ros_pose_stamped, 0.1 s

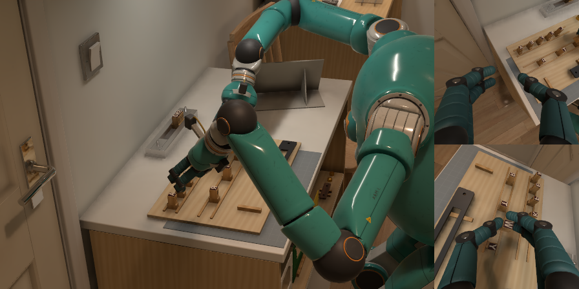R 459 42 90, 9 69 -72, 94 17 28, 8, tips 0 -14 145, 12 7 145, -12 15 147. L 472 369 180, 50 -36 -79, -58 -81 -1, 38, tips 0 28 145, 12 -27 146, -12 -27 146. Base. Camera 119 1546 943, 21 -85 -49, -97 -22 -4
right_pose: {position: {x: 0.4595, y: 0.0422, z: 0.0896}, orientation: {x: -0.555, y: -0.742, z: -0.328, w: 0.185}}
right_gripper: {position: 0.0079}
right_thumb: {thumb_x: 0.0000, thumb_y: -0.0141, thumb_z: 0.1447}
right_index: {index_x: 0.0115, index_y: 0.0068, index_z: 0.1453}
right_middle: {middle_x: -0.0115, middle_y: 0.0150, middle_z: 0.1470}
left_pose: {position: {x: 0.4717, y: 0.3690, z: 0.1805}, orientation: {x: 0.899, y: -0.291, z: 0.312, w: 0.098}}
left_gripper: {position: 0.0377}
left_thumb: {thumb_x: 0.0000, thumb_y: 0.0280, thumb_z: 0.1453}
left_index: {index_x: 0.0115, index_y: -0.0268, index_z: 0.1463}
left_middle: {middle_x: -0.0115, middle_y: -0.0268, middle_z: 0.1463}
base: {forward: 0.0000, left: 0.0000, turn_left: 0.000}

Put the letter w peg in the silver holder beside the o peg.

right_pose: {position: {x: 0.4941, y: 0.0131, z: 0.0975}, orientation: {x: -0.558, y: -0.744, z: -0.319, w: 0.184}}
right_gripper: {position: 0.0000}
right_thumb: {thumb_x: 0.0000, thumb_y: -0.0105, thumb_z: 0.1429}
right_index: {index_x: 0.0115, index_y: 0.0067, index_z: 0.1453}
right_middle: {middle_x: -0.0115, middle_y: 0.0089, middle_z: 0.1451}
left_pose: {position: {x: 0.4718, y: 0.3689, z: 0.1801}, orientation: {x: 0.899, y: -0.291, z: 0.312, w: 0.098}}
left_gripper: {position: 0.0382}
left_thumb: {thumb_x: 0.0000, thumb_y: 0.0279, thumb_z: 0.1454}
left_index: {index_x: 0.0115, index_y: -0.0268, index_z: 0.1461}
left_middle: {middle_x: -0.0115, middle_y: -0.0268, middle_z: 0.1461}
base: {forward: 0.0000, left: 0.0001, turn_left: 0.000}
